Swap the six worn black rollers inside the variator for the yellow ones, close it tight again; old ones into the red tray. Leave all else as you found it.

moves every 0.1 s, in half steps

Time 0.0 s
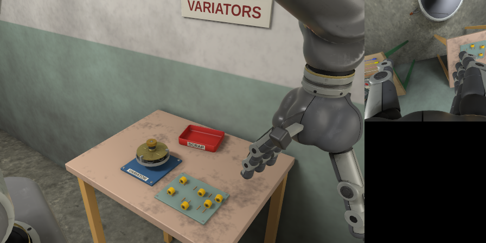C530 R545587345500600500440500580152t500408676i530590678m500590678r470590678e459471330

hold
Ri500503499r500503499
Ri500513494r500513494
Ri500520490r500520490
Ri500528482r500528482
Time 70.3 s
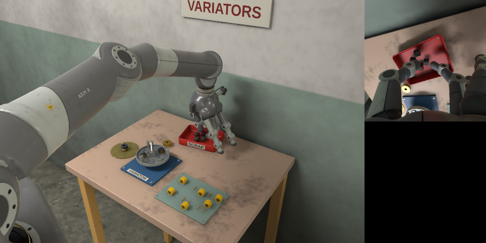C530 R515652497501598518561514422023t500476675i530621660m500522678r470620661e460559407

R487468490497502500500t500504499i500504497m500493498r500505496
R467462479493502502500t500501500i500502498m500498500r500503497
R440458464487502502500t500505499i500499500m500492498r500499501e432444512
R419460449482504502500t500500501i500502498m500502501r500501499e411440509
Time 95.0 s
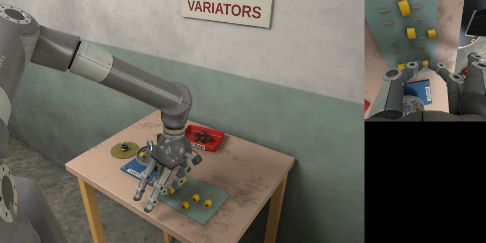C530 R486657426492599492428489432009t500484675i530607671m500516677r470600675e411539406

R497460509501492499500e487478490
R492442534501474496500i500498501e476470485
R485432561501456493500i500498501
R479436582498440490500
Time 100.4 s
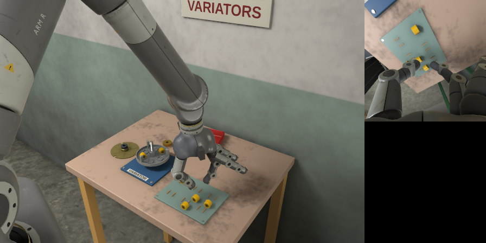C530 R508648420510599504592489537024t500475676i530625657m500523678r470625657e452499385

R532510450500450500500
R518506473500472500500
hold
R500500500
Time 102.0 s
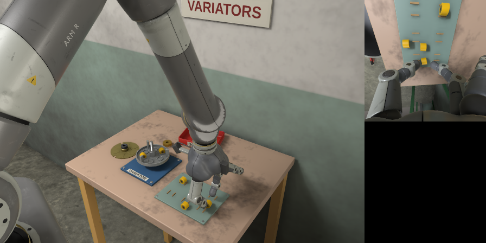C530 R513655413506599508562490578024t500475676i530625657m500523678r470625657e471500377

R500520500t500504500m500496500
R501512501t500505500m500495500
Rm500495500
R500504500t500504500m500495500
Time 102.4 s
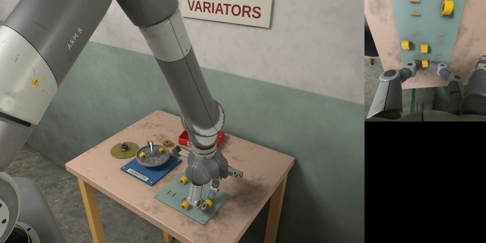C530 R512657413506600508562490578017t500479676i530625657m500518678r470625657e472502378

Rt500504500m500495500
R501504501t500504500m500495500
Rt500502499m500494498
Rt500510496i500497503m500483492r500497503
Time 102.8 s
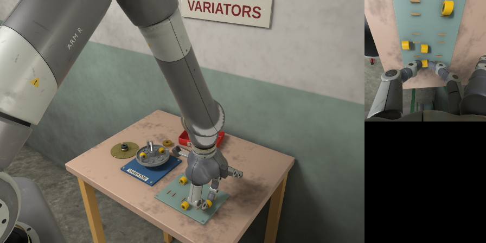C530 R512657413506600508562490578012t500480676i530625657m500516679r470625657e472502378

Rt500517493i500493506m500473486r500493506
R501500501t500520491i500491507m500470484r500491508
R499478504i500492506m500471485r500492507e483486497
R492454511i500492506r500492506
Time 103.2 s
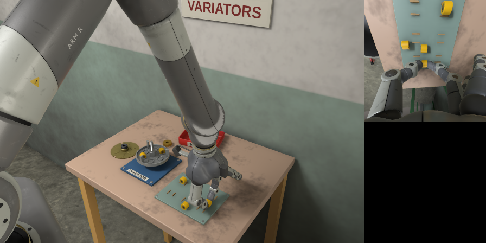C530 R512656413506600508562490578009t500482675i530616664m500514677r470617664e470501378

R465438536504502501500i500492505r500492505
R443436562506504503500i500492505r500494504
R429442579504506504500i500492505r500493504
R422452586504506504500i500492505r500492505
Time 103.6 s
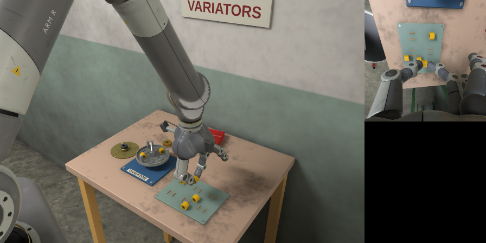C530 R501642425505599511565488575009t500482675i530607670m500514677r470608670e458493377

R421456588506504503500i500492505
R424456588506504503500i500492504r500494503
R424454588507506504500
R424454588507506504500
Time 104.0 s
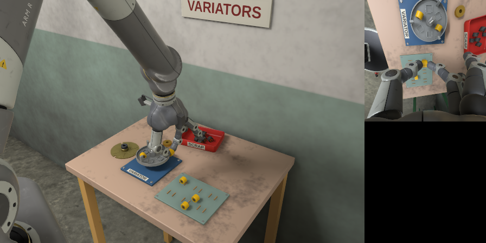C530 R484632445503599516568487572009t500482675i530598675m500514677r470600674e444491379

R422456586507504504500i500497501r500497501e448502511
R422466586507504504500
R431504578506504506500i500498501r500496501
R443548565504504504500
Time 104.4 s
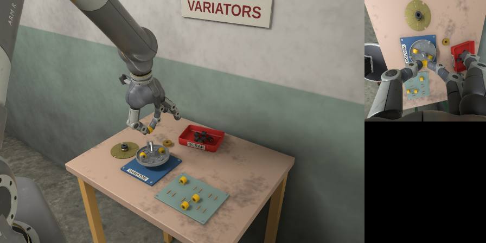C530 R467627464500598520571486569009t500482675i530595676m500514677r470596675e435494383

R469580537
R489590514
R501570499
R504544496
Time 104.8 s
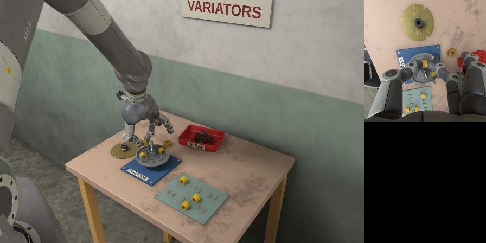C530 R462644469500598520572486568009t500482675i530595676m500514677r470595676e435505392

R503520497503500500500
hold
R501500499
hold
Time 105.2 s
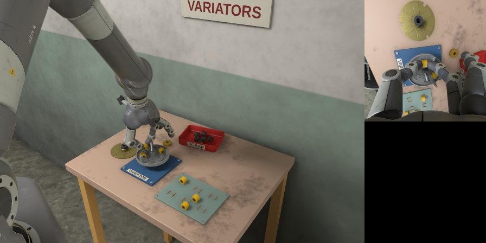C530 R463646469500598521572485568009t500482675i530595676m500514677r470595676e436506393

hold
hold
R500504500
R500508500
R501510499
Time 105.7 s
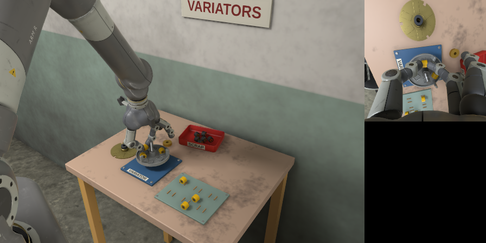C530 R463647469500598521572485568009t500482675i530595676m500514677r470595676e436506393

R501512499
R500510500
R500508500
R500504500
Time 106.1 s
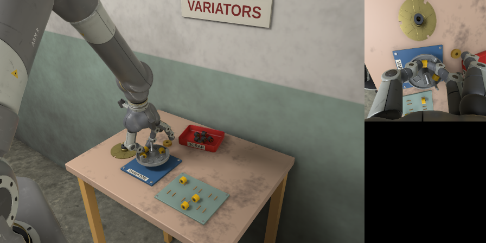C530 R463649469500598521572485568009t500482675i530595676m500514677r470595676e437508394

hold
hold
Rt500510496m500485494
Rt500499500m500499500
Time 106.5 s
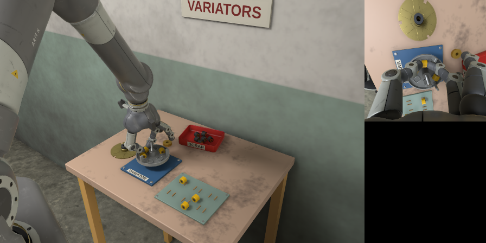C530 R463650469500598521572485568009t500482675i530595676m500514677r470595676e437508394

Rt500498500m500501500
Rt500497500m500502500
hold
Ri500502499m500501500r500502499
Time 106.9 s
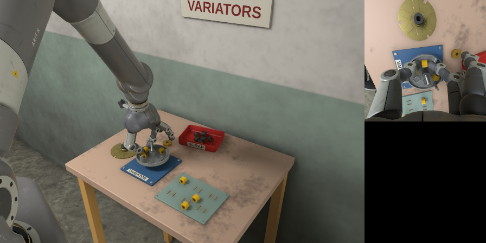C530 R463650469500598521572485568015t500479675i530595676m500517678r470595676e437508394

Rm500501500
R500498500
R500494500t500498500m500502500
R500492500t500499500
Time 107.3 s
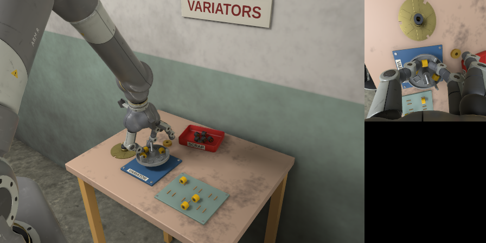C530 R463649469500598521572485568017t500478675i530596676m500518678r470596675e437507394

R500488500t500501500
R500484500t500501500
R501480499t500499501i500512494m500504500r500511494
R501474499t500497501i500519489r500515491
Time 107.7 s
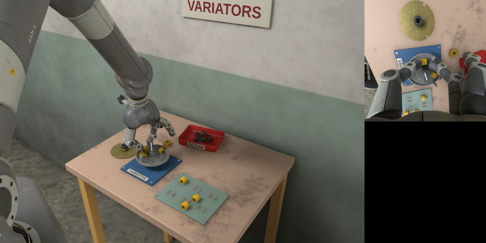C530 R463645469500598521572485568019t500478675i530602673m500520678r470601673e436505393

R501462499i500519488r500521487
R504446496i500515489m500502500r500514491
R521446478497500500500t500498500i500511491r500509494
R552464450491502497500i500508494r500506496
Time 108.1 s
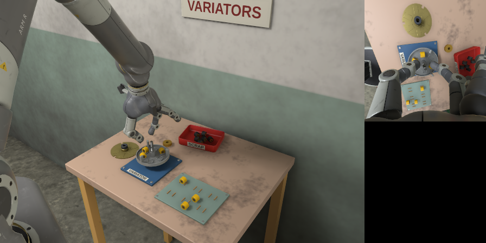C530 R466635465500598520572486568024t500475676i530620660m500523678r470618662e436499388

R575496431489502495500i500505496r500505496e515486487
R581532425489502495500r500505496e525504500
R581554422489502495500r500504497e536518509
R579560424489500495500i500503497
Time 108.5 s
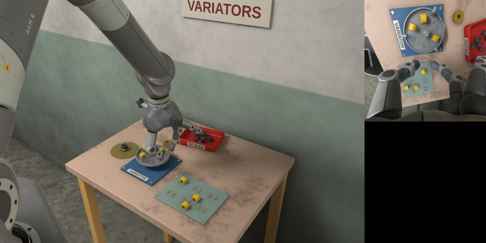C530 R484642448505599512572488568025t500475676i530621660m500523678r470625657e442499386

R570550434491500494500
R553538448493502496500
R531522468494502497500
R513508487497500497500
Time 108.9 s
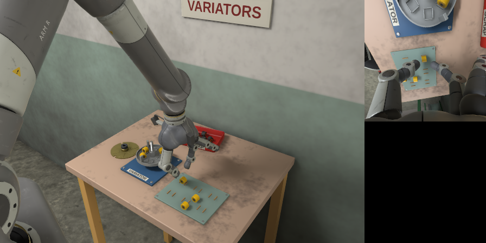C530 R494649439507599507572490568025t500475676i530622659m500523678r470625657e449502388

hold
hold
hold
R501516501500502500500
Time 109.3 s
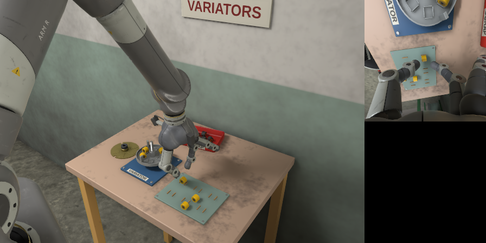C530 R494649439508599507572489568025t500475676i530622659m500523678r470625657e448502388

R501530501
R501530501
R500524500
R501520499
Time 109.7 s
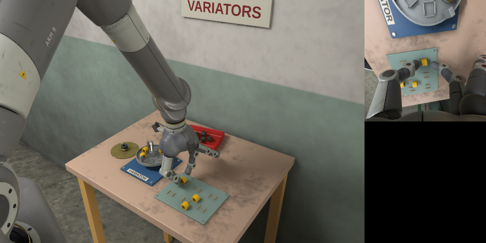C530 R494656439508599507573490568025t500475676i530622659m500523678r470625657e450507391

R501518499t500504500i500502498m500496500
R500512500t500505500m500495500
hold
Rt500505500m500495500
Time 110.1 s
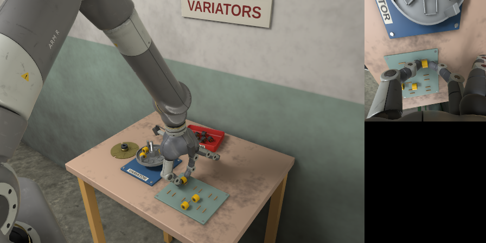C530 R495658439508599507573490568016t500479676i530621660m500518678r470625657e451508392

Rt500505500m500495500
Rt500505500m500495500
Rt500503499m500495498
Rt500510496i500500499m500484493r500496503
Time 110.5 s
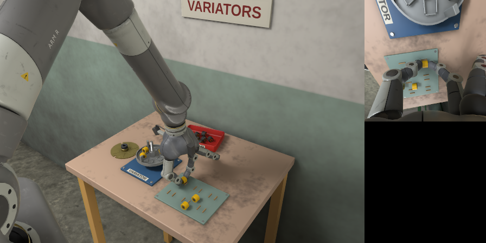C530 R495658439508599507573490568012t500481676i530621660m500516678r470625657e451508392

Rt500517492i500496503m500473486r500493506
R500496500t500520490i500493505m500470484r500492507
R499478501500498500500t500520491i500494505m500470485r500492506
R494456503499490501500i500496503r500492506
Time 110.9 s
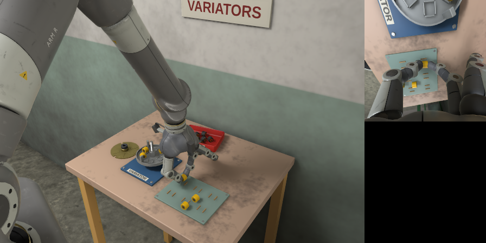C530 R494655439507599507572490569009t500483675i530610669m500515677r470615665e450507391

R482438510494458503500i500498501r500492506
R472432520490426504500r500492505
R465440527487410507500i500498501r500492505
R461450529489404509500i500495503r500495503e518486484
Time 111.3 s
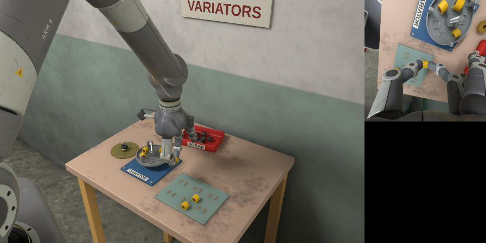C530 R487641444501600502523497597009t500483675i530608670m500515677r470606671e451500385

R462454527492404511500i500494503r500494503e521492487
R461456526495404514500e525496488
R459456528497404514500i500496502r500495503
R461456529499404516500i500495502r500495502
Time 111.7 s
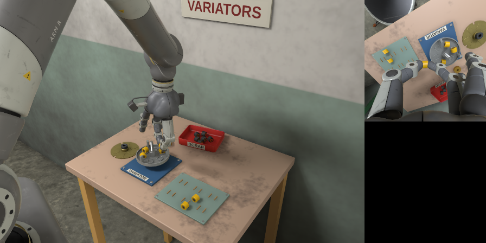C530 R478631450492600496451499587009t500483675i530602673m500515677r470601674e456498382

R461458529502404518500
R462470527503406520500i500495502
R469514523505418518500i500496502r500497501
R473560519504436515500
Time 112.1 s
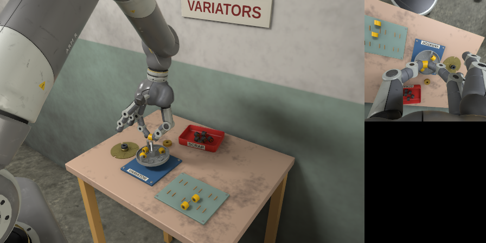C530 R470630455483598490408488538009t500483675i530596676m500515677r470596675e463502383

R483584512503464508500
R494584503
R499562499
R501538499
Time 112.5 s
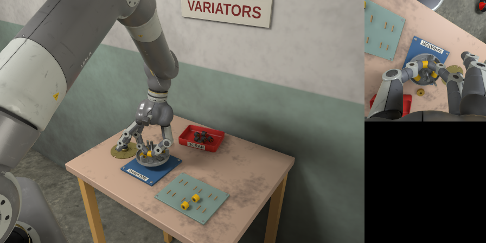C530 R469645456482598489405486528009t500483675i530595676m500515677r470595676e467513390

R501516499
hold
hold
R500500500
hold
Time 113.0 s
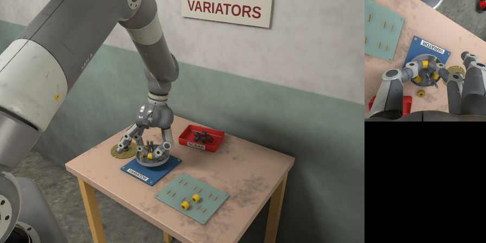C530 R469647456482598489405486528009t500483675i530595676m500515677r470595676e468514390

R500502500
R500506500
R500510500
R500512500
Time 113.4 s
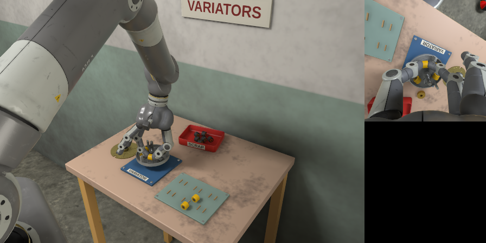C530 R469648456482598489405486528009t500483675i530595676m500515677r470595676e468515391

R500512500
R500508500
R500506500
hold
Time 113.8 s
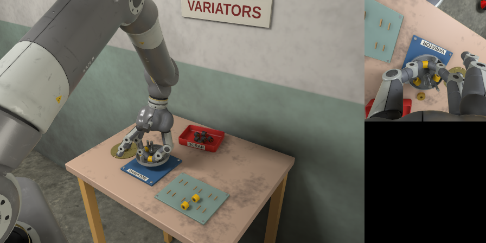C530 R469650456482598489405485528009t500483675i530595676m500515677r470595676e468516391

hold
R501500499t500518492m500471486
Rt500509497m500486495
Rt500499500m500499500
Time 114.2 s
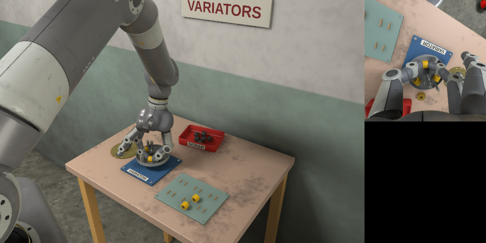C530 R469650456482598489405485528009t500483675i530595676m500515678r470595676e468516391

Rt500498500m500501500
Rt500497500m500502500
hold
hold
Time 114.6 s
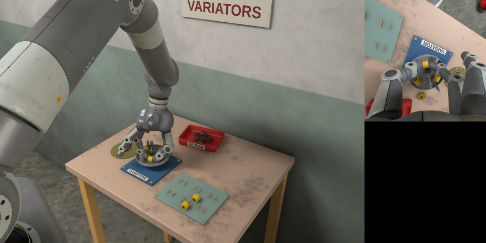C530 R469650456482598489405486528014t500481675i530595676m500518678r470595676e468516391

hold
R500500500m500501499
Rt500498500
R500498500m500500499
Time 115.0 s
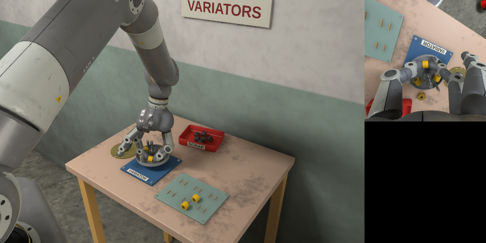C530 R469650456482598489405486528015t500480675i530595676m500518677r470595676e468516391

R500496500t500496500m500502500
R500492500t500498500
R500486500t500499500m500503500
R500482500m500503500
